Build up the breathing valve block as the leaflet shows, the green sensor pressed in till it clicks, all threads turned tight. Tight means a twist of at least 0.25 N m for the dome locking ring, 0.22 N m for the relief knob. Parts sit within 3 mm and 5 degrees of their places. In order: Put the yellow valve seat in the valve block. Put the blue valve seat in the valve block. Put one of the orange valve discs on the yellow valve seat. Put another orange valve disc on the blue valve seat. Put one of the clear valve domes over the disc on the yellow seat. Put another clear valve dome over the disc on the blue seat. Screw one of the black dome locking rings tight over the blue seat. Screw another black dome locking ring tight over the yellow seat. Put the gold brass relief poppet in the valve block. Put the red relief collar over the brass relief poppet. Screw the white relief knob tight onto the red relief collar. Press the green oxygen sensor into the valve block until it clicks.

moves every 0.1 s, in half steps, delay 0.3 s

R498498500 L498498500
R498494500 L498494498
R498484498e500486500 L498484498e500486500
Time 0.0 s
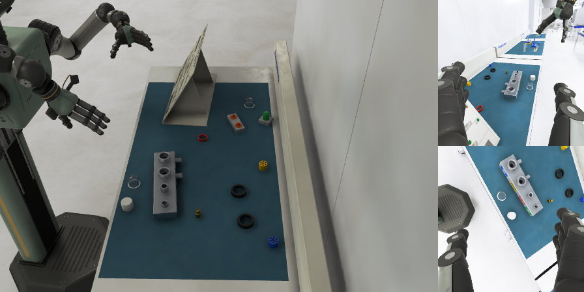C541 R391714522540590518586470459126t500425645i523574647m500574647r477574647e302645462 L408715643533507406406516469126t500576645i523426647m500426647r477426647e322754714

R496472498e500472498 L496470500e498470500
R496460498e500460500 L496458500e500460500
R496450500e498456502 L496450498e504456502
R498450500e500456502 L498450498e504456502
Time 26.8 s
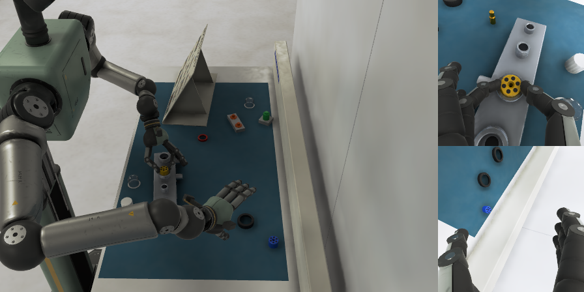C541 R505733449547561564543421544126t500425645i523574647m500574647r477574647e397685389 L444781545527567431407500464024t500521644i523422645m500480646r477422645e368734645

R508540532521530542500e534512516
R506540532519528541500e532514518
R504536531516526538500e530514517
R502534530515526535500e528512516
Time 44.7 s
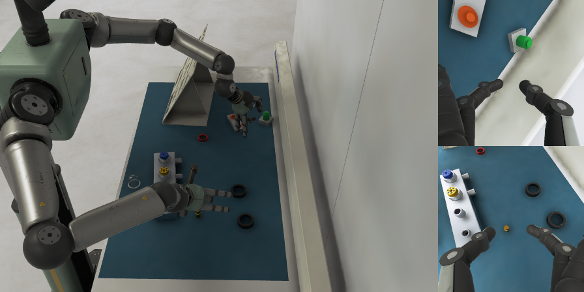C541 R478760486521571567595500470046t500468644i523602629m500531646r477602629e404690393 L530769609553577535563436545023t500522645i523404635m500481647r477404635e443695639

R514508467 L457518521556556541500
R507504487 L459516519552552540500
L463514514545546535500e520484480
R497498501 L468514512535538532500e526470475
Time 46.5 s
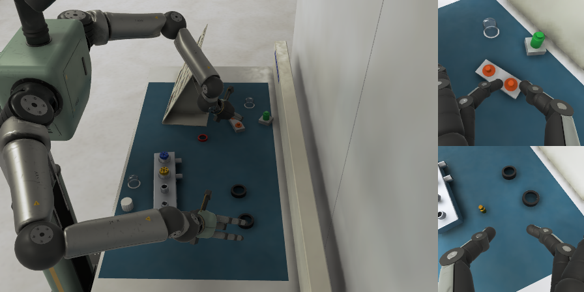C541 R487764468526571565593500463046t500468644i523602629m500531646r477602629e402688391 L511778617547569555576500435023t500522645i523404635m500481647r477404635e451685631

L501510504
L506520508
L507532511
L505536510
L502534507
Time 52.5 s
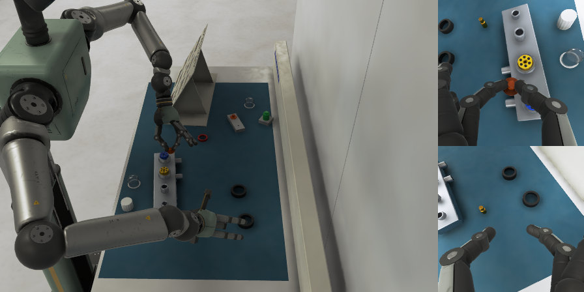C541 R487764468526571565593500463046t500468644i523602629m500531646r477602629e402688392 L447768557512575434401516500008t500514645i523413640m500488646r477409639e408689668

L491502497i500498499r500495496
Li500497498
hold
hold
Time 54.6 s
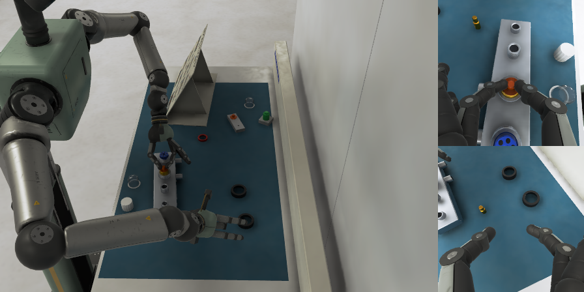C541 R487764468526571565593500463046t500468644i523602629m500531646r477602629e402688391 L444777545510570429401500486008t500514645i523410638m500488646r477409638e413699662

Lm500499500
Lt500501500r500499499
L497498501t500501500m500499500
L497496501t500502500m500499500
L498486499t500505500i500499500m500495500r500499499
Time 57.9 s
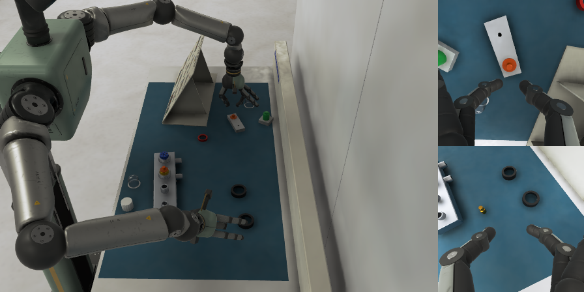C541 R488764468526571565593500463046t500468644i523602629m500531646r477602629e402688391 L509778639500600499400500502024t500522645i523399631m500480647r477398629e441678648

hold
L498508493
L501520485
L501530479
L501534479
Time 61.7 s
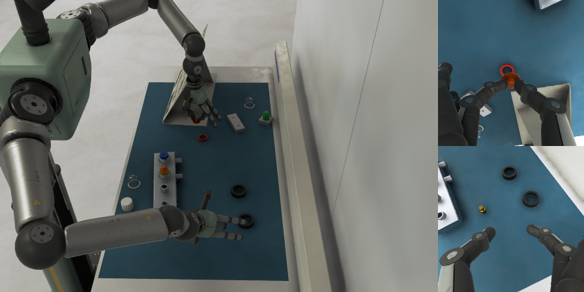C541 R487764468526571565593500463046t500468644i523602629m500531646r477602629e402688391 L470764595501600501406500535007t500513645i523413640m500488647r477411640e435666654

Re506494502 L430518433497516501500e545514450
L443518446497512501500
L460514463498508499500
L477510481500504500500
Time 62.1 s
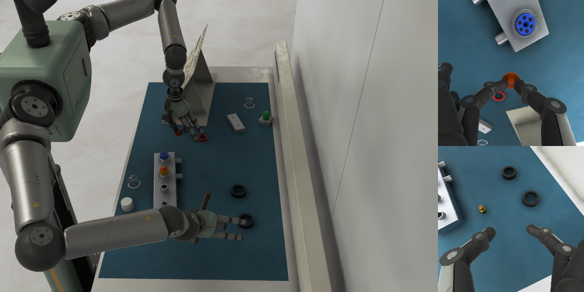C541 R487764468526571565593500463046t500468644i523602629m500531646r477602629e402689391 L454767579500600501412500547007t500513645i523413640m500488647r477411640e443665646

hold
hold
hold
hold
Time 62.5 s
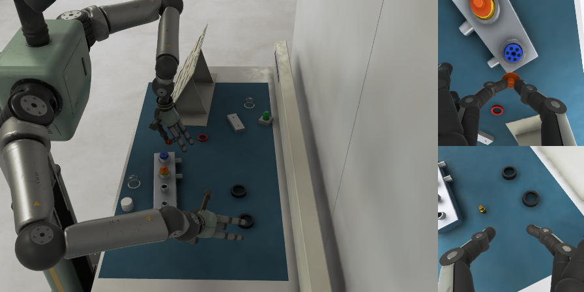C541 R487764468526571566593500463046t500468644i523602629m500531646r477602629e402688391 L447769572500600501414500552007t500513645i523413640m500488647r477411640e449668638

L491504490
L484508479
L480510472
L478510471
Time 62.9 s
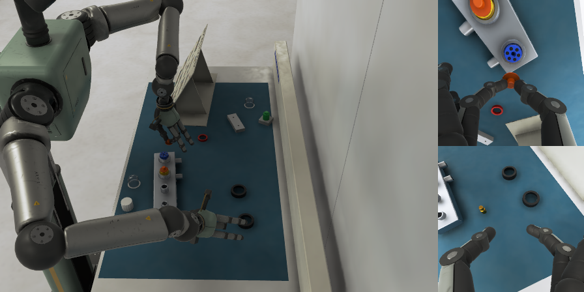C541 R487764468526571565593500463046t500468644i523602629m500531646r477602629e402688391 L447769572500600500414500551007t500513645i523413640m500488647r477411640e449668638

L483508477
L486506485
L491506495
L496510501
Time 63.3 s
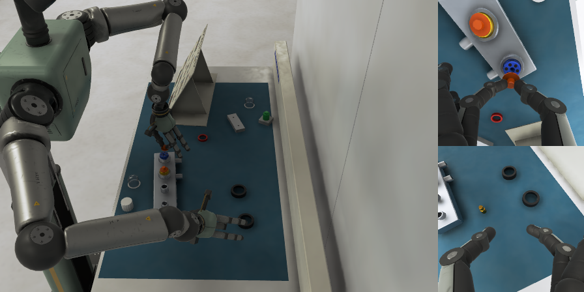C541 R487764468526571565593500463046t500468644i523602629m500531646r477602629e402688391 L442772565500600501414500551007t500513645i523413640m500488647r477411640e454672630

L499514504
L499518502
L497514501
L497510501
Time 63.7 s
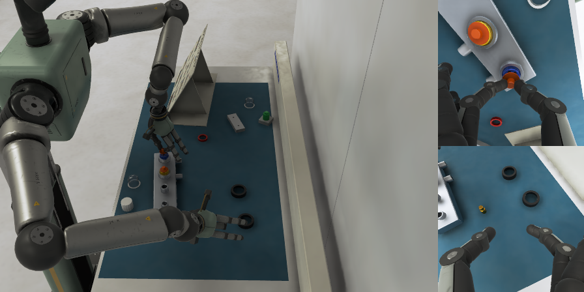C541 R487764468526571565593500463046t500468644i523602629m500531646r477602629e402688391 L442774564500600500414500551007t500513645i523413640m500488647r477411640e454673629

hold
hold
hold
Lt500498499m500504499r500497498
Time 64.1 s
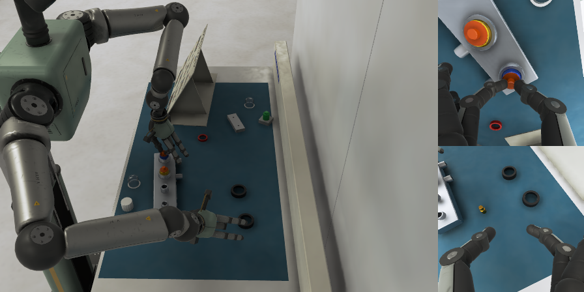C541 R487764468526571565593500463046t500468644i523602629m500531646r477602629e402688391 L442777564500600500414500551007t500513645i523413640m500488647r477411640e454675628

L497496501t500501500m500501500r500499500
Lm500499500
Lt500501500
Lt500501500m500499500r500501501
L499498504t500501500m500499500r500500501
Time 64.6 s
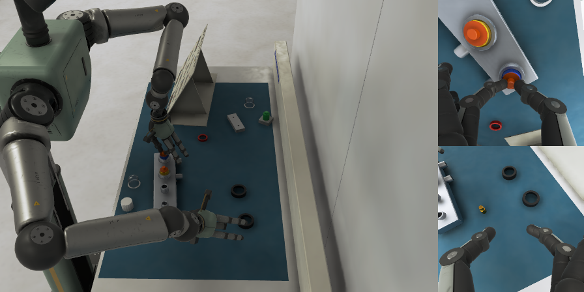C541 R487764468526571565593500463046t500468644i523602629m500531646r477602629e402688391 L442777564500600500414500551009t500514645i523413640m500487647r477411640e454675628

L499486504t500505500i500499499m500495500
L501472504500502500500t500508500i500492495m500492500r500493495
L514460514503512499500t500510500i500489493m500490500r500494496
Re504500501 L533454527505524498500t500511500i500490493m500489500r500489492e497438508
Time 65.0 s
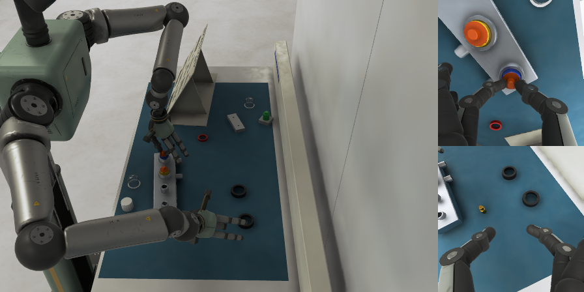C541 R487764468526571565593500463046t500468644i523602629m500531646r477602629e402688391 L442776564500600500414500552012t500515645i523413640m500486647r477411640e454675629

L555460543511544498500t500512499i500493494m500488499r500492493e497422501
L572472553516562497500t500512499i500496496m500488499r500493494e495440502
L582482561520570498500t500511500i500497498m500490500r500496497
L585488564522572499500m500494500r500496496
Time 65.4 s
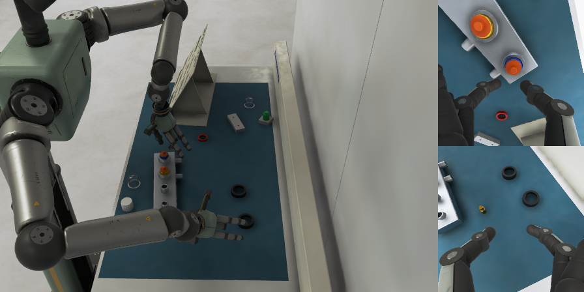C541 R487764468526571566593500463046t500468644i523602629m500531646r477602629e402688391 L445769567501600502419500559031t500524646i523402633m500476647r477405636e454667630

L587494565523574502500t500504500i500496496r500497497
L584496564524574504500i500497497
L583498565526572505500r500498498e505482487
L583498565527570507500e507482481
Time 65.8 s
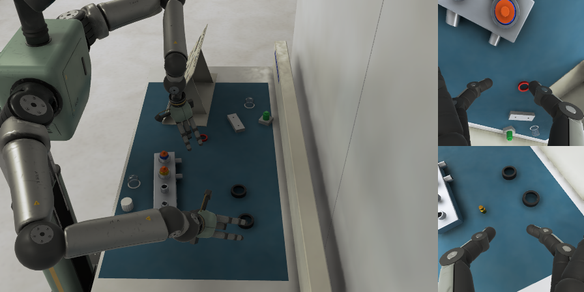C541 R487764468526571565593500463046t500468644i523602629m500531646r477602629e402688391 L463764579507599514457490590055t500537645i523401632m500464647r477400632e452657631

L582500567528572510500
L580500569529572513500
L576500574531568515500
L574502577532566518500
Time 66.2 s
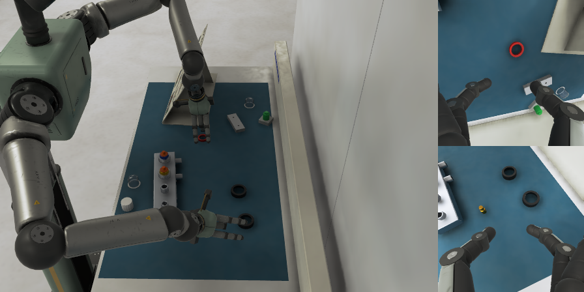C541 R487764468526571565593500463046t500468644i523602629m500531646r477602629e402688391 L482764593514595527509472595057t500538645i523398629m500463647r477398629e453654630

L570502578533566520500e508514490
L566502583534568523500e502528507
L557504590534564525500e498540518
L549508594536562525500e495542521
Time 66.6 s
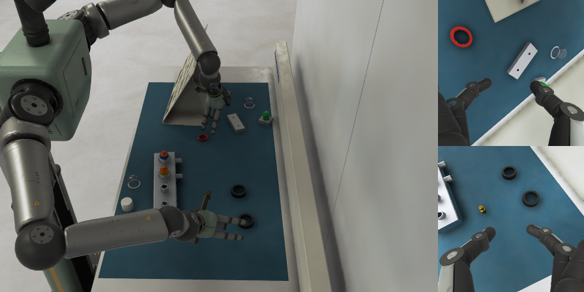C541 R487764468526571565593500463046t500468644i523602629m500531646r477602629e402688391 L500765609520590540557456570058t500538645i523398629m500463647r477398629e454653627

L542512598539562529500e488550528
L536516596538560530500e489556530
L534526595538556530500e487558525
L532534590538552530500e491558514
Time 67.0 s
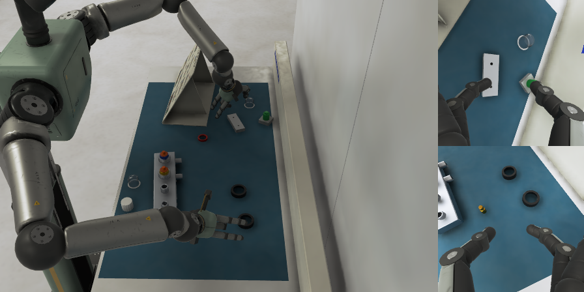C541 R487764468526571565593500463046t500468644i523602629m500531646r477602629e402688391 L514766628526582551588458522058t500538645i523398629m500463647r477398629e453660630

L526540575534546529500e494556504
L519536554527536525500e496550501
L513526534520524516500e499534497
L507518517512514508500e499526496
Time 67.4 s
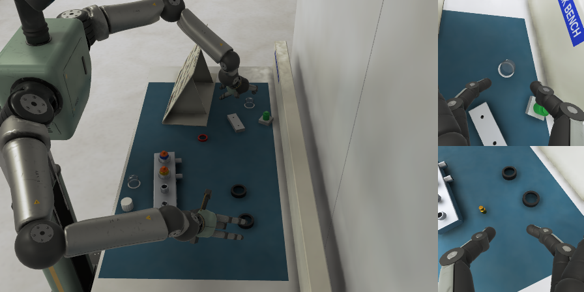C541 R487764468526571565593500463046t500468644i523602629m500531646r477602629e402688391 L522771649532572561594481473058t500538645i523398629m500463647r477397629e451671635

L502506507505508504500e502510494
hold
hold
hold
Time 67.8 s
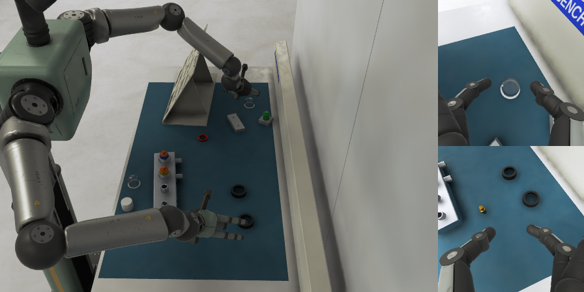C541 R487764468526571565593500463046t500468644i523602629m500531646r477602629e402688391 L526777658535567566589499454058t500538645i523398629m500463647r477397629e450679636

L499508502
L501520503
L502532505
L502536505
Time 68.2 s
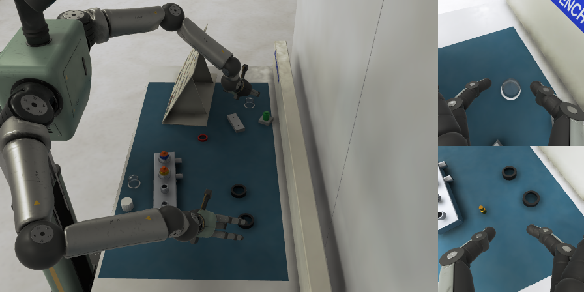C541 R487764468526571565593500463046t500468644i523602629m500531646r477602629e402688391 L526777659535567566588500453058t500538645i523398629m500463647r477397629e450679636

L501538504
L499534502
L497528501
L496522499
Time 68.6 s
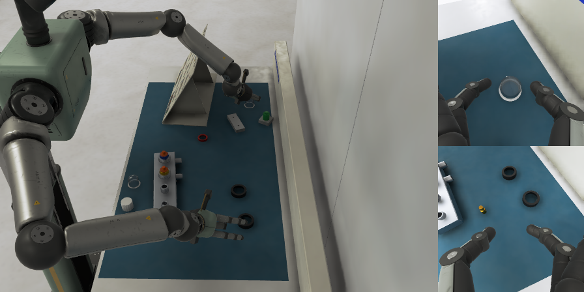C541 R487764468526571565593500463046t500468644i523602629m500531646r477602629e402688391 L527785659535567566588500453058t500538645i523398629m500463647r477397629e451684633

hold
L497502501
hold
hold
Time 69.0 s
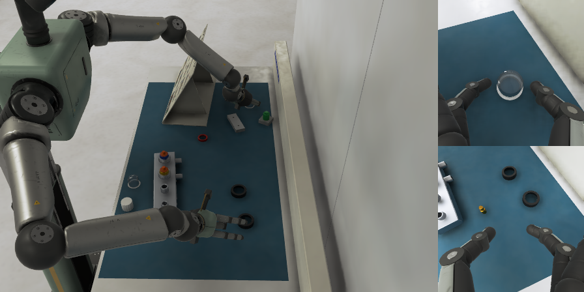C541 R487764468526571565593500463046t500468644i523602629m500531646r477602629e402688391 L527791659535567566588500453058t500538645i523398629m500463647r477397629e451689630

Lt500498500m500502500
Lt500495500m500505500
Lt500491500m500508500
Lt500489500m500511500
Lt500498500m500502500
Lt500495499i500503503m500507499r500503503
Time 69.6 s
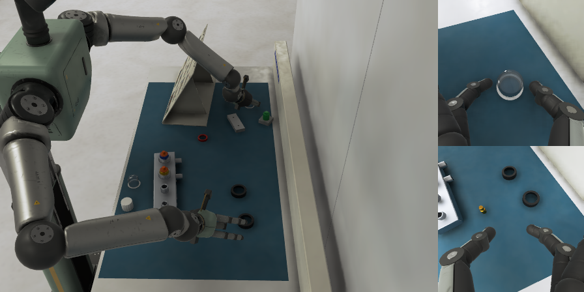C541 R487764468526571565593500463046t500468644i523602629m500531646r477602629e402688391 L527791659535567566588500453052t500536645i523398629m500466647r477397629e451689630

Lt500497500i500499500m500502500r500500501
Lt500495500m500505500
Lt500497499m500503499
Lt500497499i500503502m500505499r500503503
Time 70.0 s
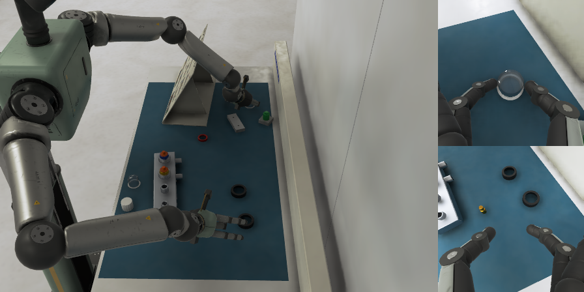C541 R487764468526571565593500463046t500468644i523602629m500531646r477602629e402688391 L527791659535567566588500453038t500529645i523398630m500473646r477398630e451689630

L496496501i500504503r500504503
L496486501t500496499i500504503m500507498r500504503
L497472501498498499500i500501501r500504503
L498454499490492492500i500499499r500506504
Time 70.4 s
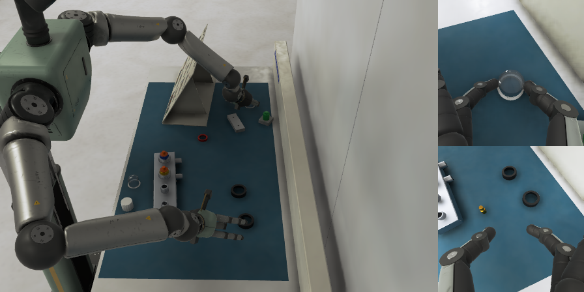C541 R487764468526571565593500463046t500468644i523602629m500531646r477602629e402688391 L527791659535567566588500453035t500527645i523401633m500475646r477400632e451689630

L496440494481482483500m500506499r500506504
L490426486467470473500r500506504
L487422476458462468500t500495499i500503502r500505503
L481420457451452466500i500505503
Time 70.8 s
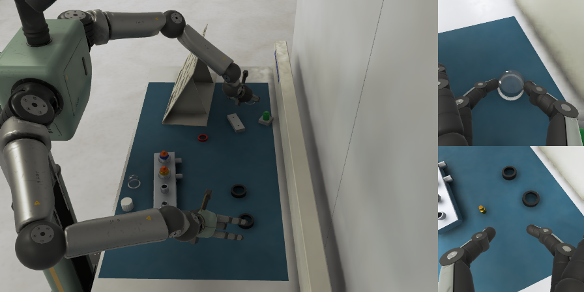C541 R487764468526571565593500463046t500468644i523602629m500531646r477602629e402688391 L527784659535569564590494457034t500527645i523406636m500475646r477407636e450685633

L475428438446446466500
L471442422444442467500t500496499i500504503m500507498r500502501
L466464411444440472500i500504502
L463480406445438474500
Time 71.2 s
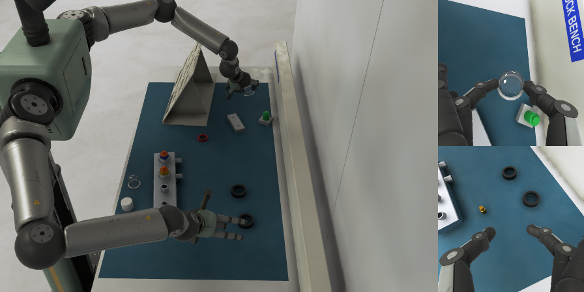C541 R487764468526571565593500463046t500468644i523602629m500531646r477602629e402688391 L524768651535579550593463493034t500527645i523409638m500475646r477412640e443675646

L461492406446438479500e491506507
L458498404445436482500
L452500409445434487500
L447500411446434491500
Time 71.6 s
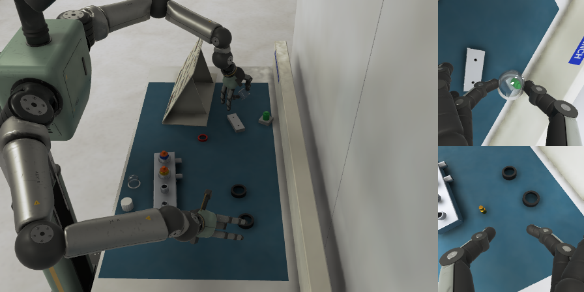C541 R487764468526571565593500463046t500468644i523602629m500531646r477602629e402688391 L517760632535588531573453550034t500527645i523414641m500475646r477413640e437674652

L442500412445432493500
L440500417446432498500
L434500422446432502500
L431500425447432507500e472510520
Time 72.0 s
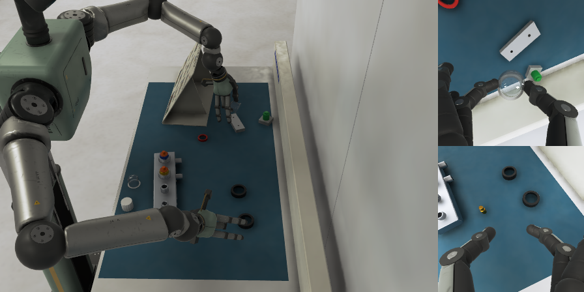C541 R487764468526571565593500463046t500468644i523602629m500531646r477602629e402688391 L507760611534594510534478592034t500527645i523414641m500475646r477413640e433677655

L428500428447434511500
L425500429446434515500
L422500432447434517500
L419500435448436522500
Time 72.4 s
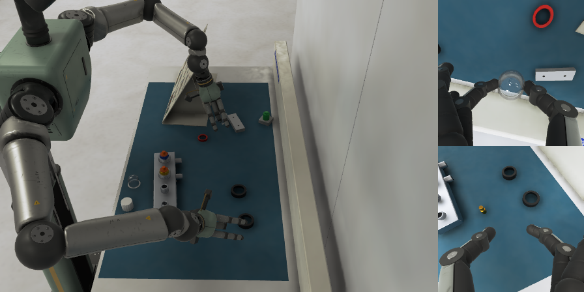C541 R487764468526571565593500463046t500468644i523602629m500531646r477602629e402688391 L492760594532594488484518597034t500527645i523414641m500475646r477413640e427680659

L417502435448436526500
L419506435449436531500
L420508438448438533500
L418512437449440537500
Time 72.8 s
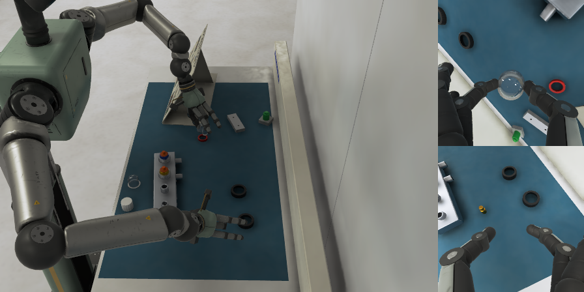C541 R487764468526571565593500463046t500468644i523602629m500531646r477602629e402688391 L473761576529589464433546558034t500527645i523414641m500475646r477413640e416684666

L420514438452444540500e466516511
L423518441454448541500e473516505
L432520446457454538500
L443520457465464532500
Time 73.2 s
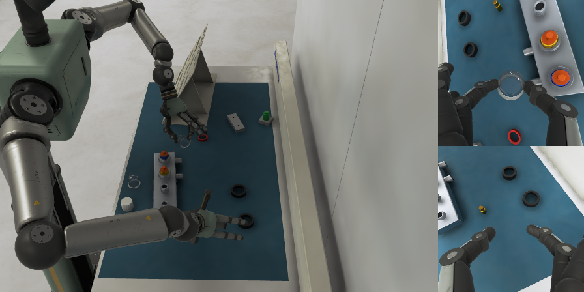C541 R487764468526571565593500463046t500468644i523602629m500531646r477602629e403688391 L456763562527579445406535505034t500527645i523414641m500475646r477413640e407688669

L454516467473474529500
L469512479483484519500
L483508488490490511500
L491504495494496504500
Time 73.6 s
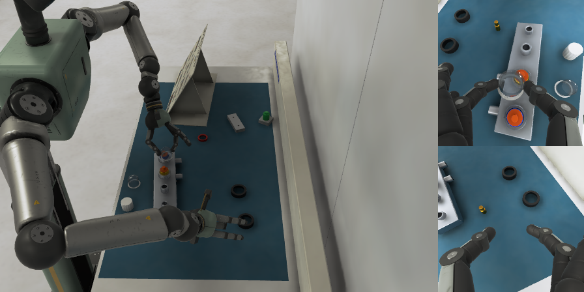C541 R487764468526571565593500463046t500468644i523602629m500531646r477602629e403688391 L445767552525570433404509473034t500527645i523414641m500475646r477413640e403691669

hold
hold
hold
L501506490
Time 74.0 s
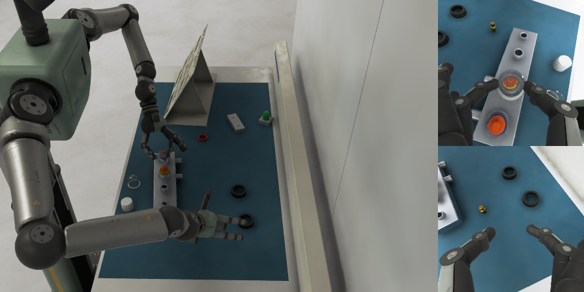C541 R487764468526571565593500463046t500468644i523602629m500531646r477602629e403688391 L442768550524567430406500467034t500527645i523414641m500475646r477413640e402694669

L505514479
L508514477
L506512483
L501510490
L499510497
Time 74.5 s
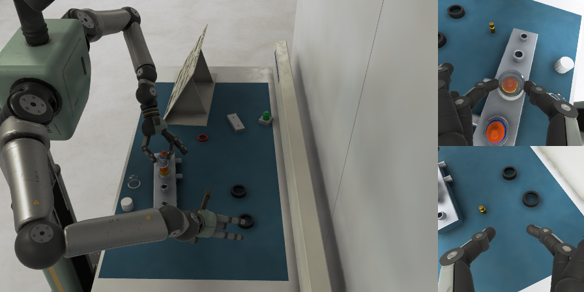C541 R487764468526571565593500463046t500468644i523602629m500531646r477602629e403688391 L443770547524567430406500467034t500527645i523414641m500475646r477413640e404696667

L497512501
L497516503
L497516501
L498516499
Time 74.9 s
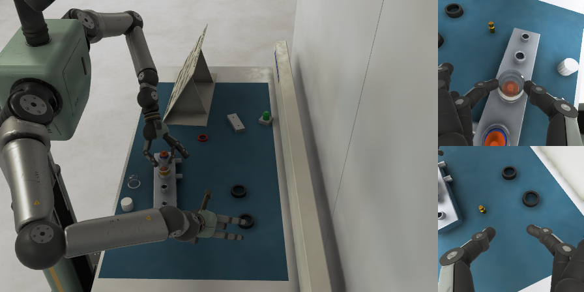C541 R487764468526571565593500463046t500468644i523602629m500531646r477602629e403688391 L444773545524567430406500467034t500527645i523414641m500475646r477413640e406700665

L497512501
L497508501
hold
hold
